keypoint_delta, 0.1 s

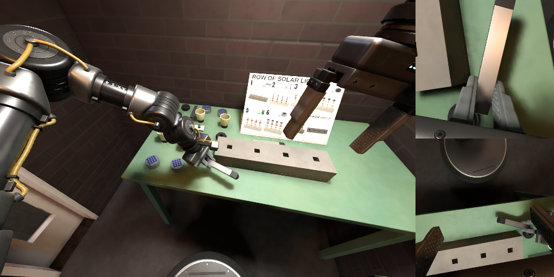R 185 163 165, -22 97 -13, -98 -21 7, 110. L 9 481 346, 44 89 9, -52 34 -79, 19. Base. Camera 553, 0 71 70, 100 0 0

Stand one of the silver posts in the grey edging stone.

R500500500 L498490498524487524508495490
